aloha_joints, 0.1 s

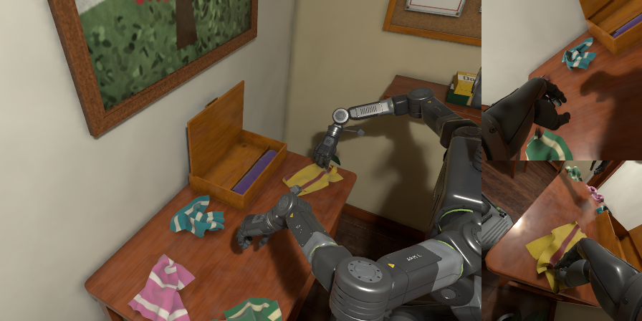R joints 84 64 -100 83 127 -57 -78, 469 -321 16, 0 1 -100, 17 99 1, 0, tips 13 36 124, 22 46 124, 3 46 125, -13 48 122, -28 49 109. L joints 117 57 -123 112 61 -57 72, 520 271 132, 0 0 -100, -100 -9 0, 21, tips 15 -29 124, 21 -65 125, 4 -65 125, -13 -65 121, -27 -67 110. Torso joints 263. Camera 237 894 982, 37 -69 -62, -88 -47 0
[2.049, 0.988, -2.143, 1.950, 1.059, -0.987, 1.252, 0.22, 0.015, -0.029, 0.124, 0.021, -0.065, 0.125, 0.004, -0.065, 0.125, -0.013, -0.065, 0.121, -0.027, -0.067, 0.110, 1.470, 1.109, -1.750, 1.448, 2.215, -0.991, -1.360, 0.00, 0.013, 0.036, 0.124, 0.022, 0.046, 0.124, 0.003, 0.046, 0.125, -0.013, 0.048, 0.122, -0.028, 0.049, 0.109, 0.263]

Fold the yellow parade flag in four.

[2.050, 0.988, -2.143, 1.950, 1.059, -0.987, 1.253, 0.22, 0.015, -0.029, 0.124, 0.021, -0.065, 0.125, 0.004, -0.065, 0.125, -0.013, -0.065, 0.122, -0.027, -0.067, 0.110, 1.469, 1.109, -1.750, 1.448, 2.215, -0.990, -1.361, 0.18, 0.015, 0.024, 0.124, 0.022, 0.068, 0.126, 0.003, 0.066, 0.126, -0.014, 0.071, 0.123, -0.029, 0.070, 0.110, 0.263]
